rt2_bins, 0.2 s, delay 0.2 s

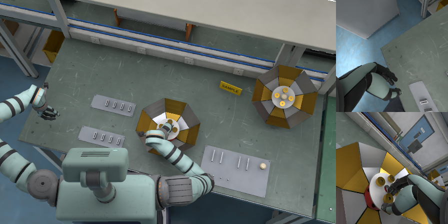R 377 -190 113, 1 -1 -100, 84 -55 2, 29, tips 12 18 105, 20 60 105, 5 60 106. L 428 321 217, -1 -60 -80, 15 -79 59, 16, tips 13 -25 105, 20 -54 105, 6 -54 106. Base. Camera -234 -222 1718, 41 1 -91, 0 -100 -1

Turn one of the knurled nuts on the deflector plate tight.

0 127 128 128 127 129 213 161 128 128 128 128 128 128 128 128 128 128 128 128 128 128 128 202 128 128 128 128 128 128 128 128 128 128 128 128
